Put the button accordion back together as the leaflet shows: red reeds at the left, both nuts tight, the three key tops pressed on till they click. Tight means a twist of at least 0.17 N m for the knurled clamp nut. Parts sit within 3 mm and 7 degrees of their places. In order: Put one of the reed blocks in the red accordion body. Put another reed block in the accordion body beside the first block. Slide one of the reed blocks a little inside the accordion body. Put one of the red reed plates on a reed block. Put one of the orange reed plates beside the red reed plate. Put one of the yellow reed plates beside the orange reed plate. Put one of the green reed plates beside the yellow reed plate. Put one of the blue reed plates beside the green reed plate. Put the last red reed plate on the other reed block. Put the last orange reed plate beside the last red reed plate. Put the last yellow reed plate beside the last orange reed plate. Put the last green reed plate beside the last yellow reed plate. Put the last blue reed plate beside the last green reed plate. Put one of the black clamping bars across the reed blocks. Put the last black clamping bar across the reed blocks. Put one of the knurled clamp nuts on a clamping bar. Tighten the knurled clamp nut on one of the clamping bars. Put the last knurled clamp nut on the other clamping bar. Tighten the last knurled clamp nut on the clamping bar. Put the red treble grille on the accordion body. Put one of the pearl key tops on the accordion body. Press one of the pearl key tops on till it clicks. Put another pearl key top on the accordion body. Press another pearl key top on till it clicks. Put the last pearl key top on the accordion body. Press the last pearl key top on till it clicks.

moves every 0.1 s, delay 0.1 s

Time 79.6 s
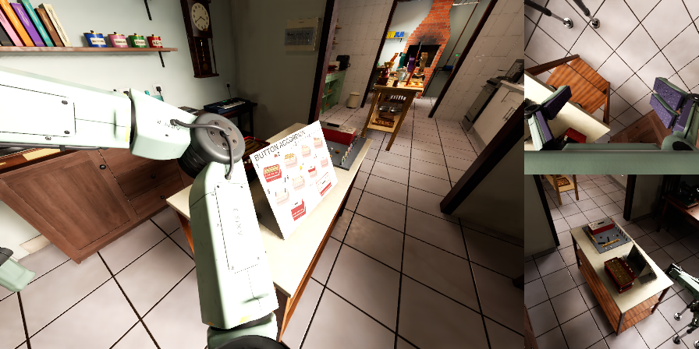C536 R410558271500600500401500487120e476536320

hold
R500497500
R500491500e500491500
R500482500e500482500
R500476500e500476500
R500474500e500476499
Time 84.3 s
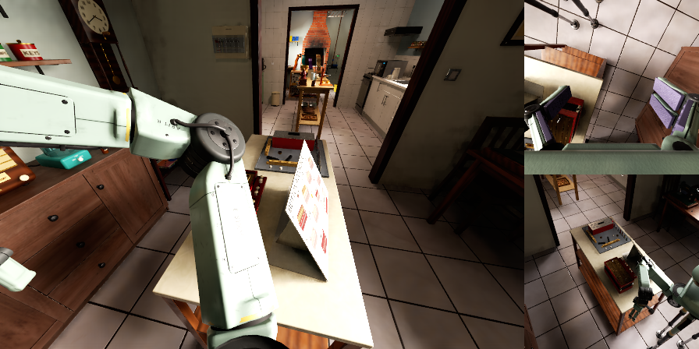C535 R410558271500600500401500487120e476536320

B506531481
B507534479
B507536477
B508540475
B508541474
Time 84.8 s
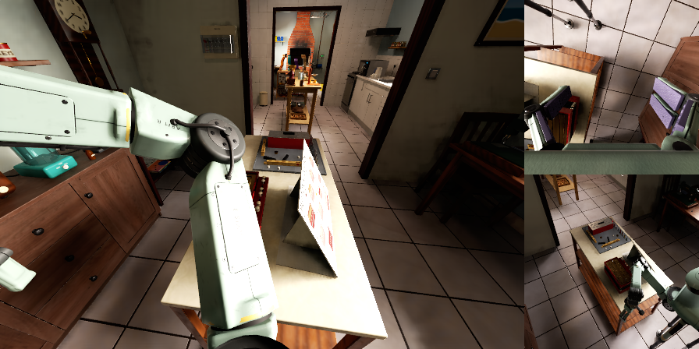C536 R410558271500600500401500487120e477536319

B509544473
B508544473
B508544472
B508543472
B509544472
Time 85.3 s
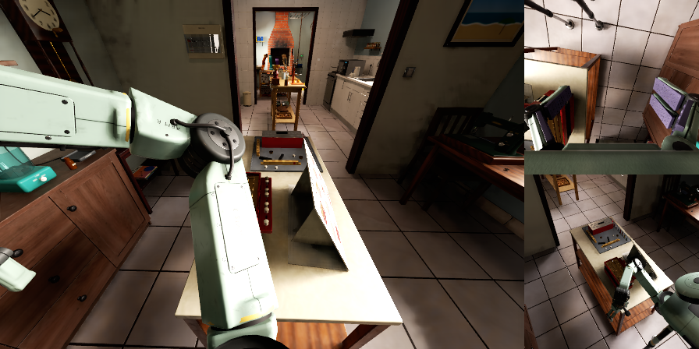C535 R410558271500600500401500487120e477536319

B509543473
B508542474
B508541475
B507538476
B507535478
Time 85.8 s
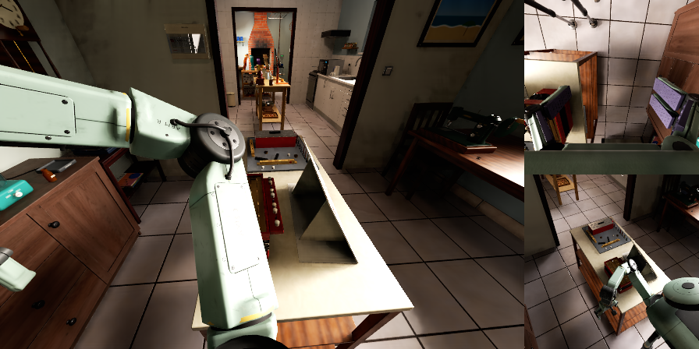C535 R410558272500600500401500487120e477536319

B506531480
B505529482
B504525485
B504521487
B503517489
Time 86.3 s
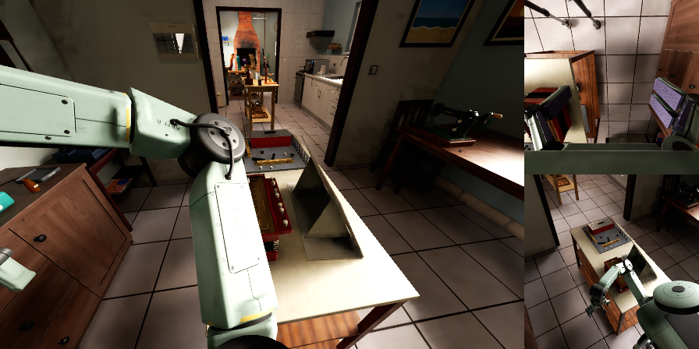C535 R410558271500600500401500487120e476536320

B502512492
B501508495
hold
B500503498
B501506496
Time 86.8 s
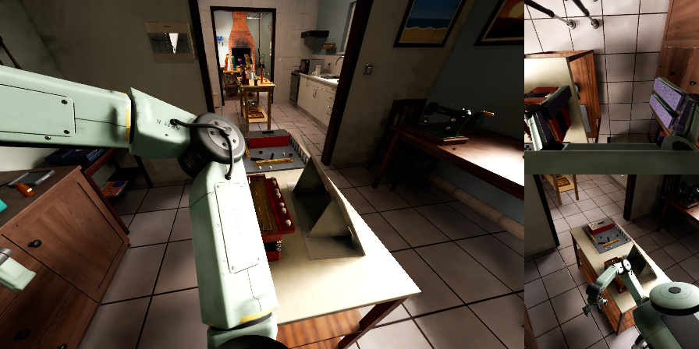C536 R410558271500600500401500487120e476536320

B501511493
B501517490
B501521487
B501525485
B501528483
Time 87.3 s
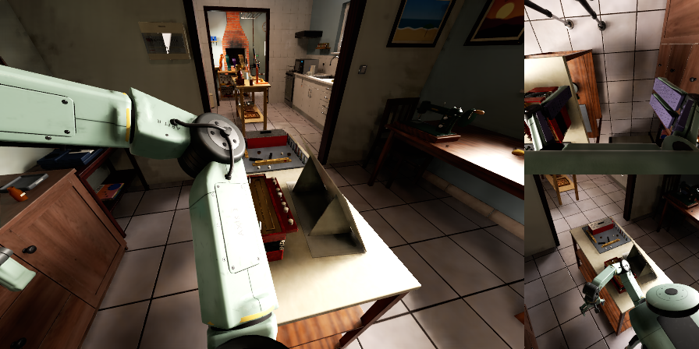C535 R410558271500600500401500487120e476536320

B501532480
B502536477
B502538477
B502541475
B502542474
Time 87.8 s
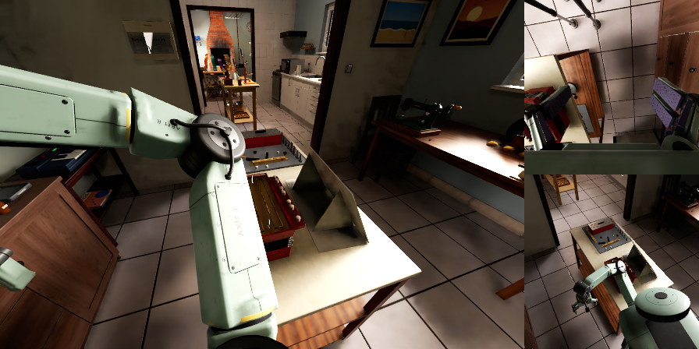C536 R410558271500600500401500487120e477536320

B502543473
B503544473
B503545472
B503544472
B502543473
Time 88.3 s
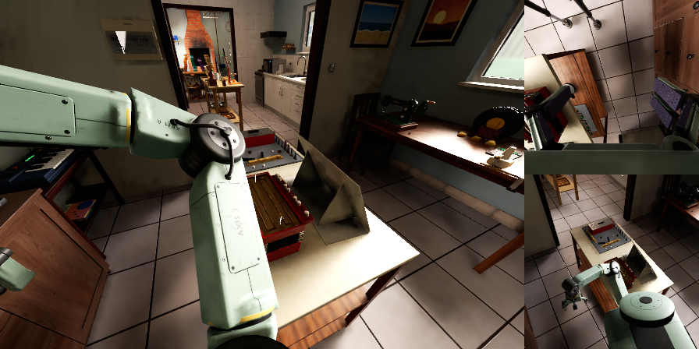C536 R410558271500600500401500487120e477536320

B502541474
B502540475
B502538477
B502535479
B501531481
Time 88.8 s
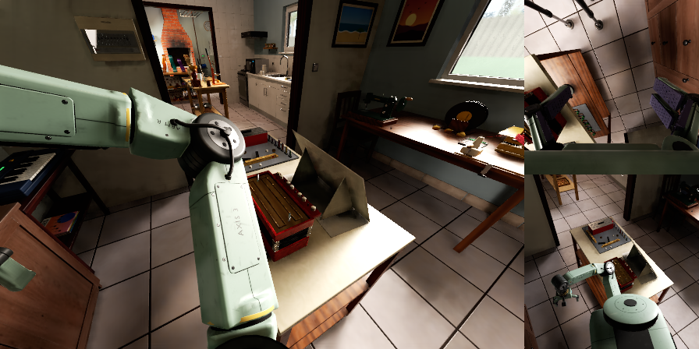C536 R410558271500600500401500487120e477536320

B501528482
B501525484
B501521487
B501516490
B501511493
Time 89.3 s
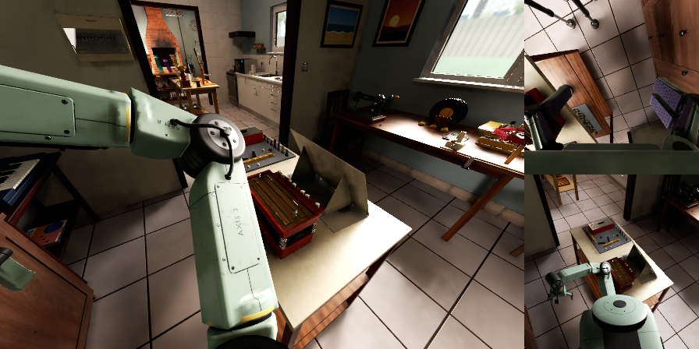C536 R410558271500600500401500487120e476536320

B500506496
B500503498
B502504497
B506508494
B509514490
